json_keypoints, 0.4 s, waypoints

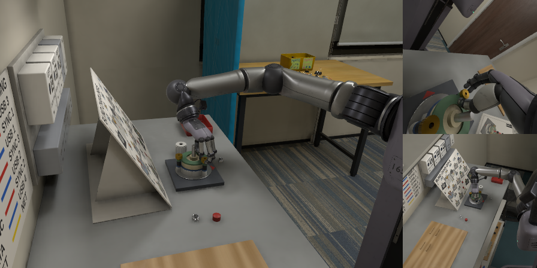R 392 -407 74, 0 13 -99, -4 99 13, 22, tips 13 22 104, 20 57 105, 5 57 105, -8 34 55. Base. Camera 872 263 546, -51 -74 -43, -83 56 4
{"arm": {"points": [392.6, -423.1, 193.0, 393.2, -428.2, 71.3, 391.6, -386.4, 76.9], "thumb": [13.3, 22.1, 104.2], "index": [20.0, 57.1, 105.2], "middle": [5.3, 56.9, 105.0], "ring": [-8.5, 33.8, 55.2]}, "base": [0.0, 0.0, 0.000]}

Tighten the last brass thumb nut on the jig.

{"arm": {"points": [393.3, -422.8, 191.9, 393.2, -422.8, 71.0, 392.9, -392.9, 74.7], "thumb": [12.5, 26.5, 104.2], "index": [20.0, 49.3, 105.3], "middle": [5.3, 49.1, 105.0], "ring": [-8.5, 33.8, 55.0]}, "base": [0.1, 0.0, 0.000]}
